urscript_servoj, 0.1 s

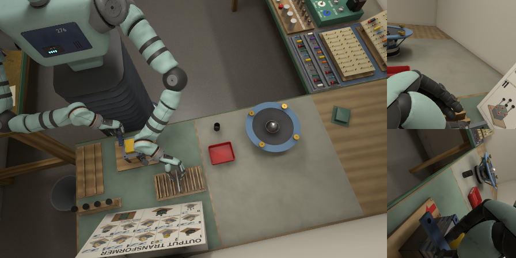R joints 46 24 -74 108 47 -63 14, 331 80 114, 34 1 -94, 0 100 1, 4, tips 13 27 105, 13 51 106, 5 37 55. L joints 55 41 -89 79 39 -98 -142, 569 296 95, 79 0 -62, 0 -100 0, 12, tips 13 -27 104, 18 -52 105, 4 -52 106. Torso joints 383. Base. Camera 776 393 1097, -38 1 -93, 20 98 -7
servoj([0.8064, 0.4115, -1.2945, 1.8880, 0.8285, -1.1053, 0.2516]) # right
rq_move(241) # right
set_thumb([0.013, 0.027, 0.105]) # right
set_index([0.013, 0.051, 0.106]) # right
set_middle([0.005, 0.037, 0.055]) # right
servoj([0.9627, 0.7115, -1.5462, 1.3715, 0.6811, -1.7088, -2.4804]) # left
rq_move(217) # left
set_thumb([0.013, -0.027, 0.104]) # left
set_index([0.018, -0.052, 0.105]) # left
set_middle([0.004, -0.052, 0.106]) # left
set_torso([0.383])
set_base([0.000, 0.000, 0.0000])

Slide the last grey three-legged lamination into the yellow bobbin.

servoj([0.8078, 0.4067, -1.2939, 1.8695, 0.8274, -1.0851, 0.2384]) # right
rq_move(255) # right
set_thumb([0.014, 0.040, 0.100]) # right
set_index([0.015, 0.037, 0.101]) # right
set_middle([0.005, 0.038, 0.054]) # right
servoj([0.9572, 0.7006, -1.5528, 1.3507, 0.6700, -1.6938, -2.4790]) # left
rq_move(216) # left
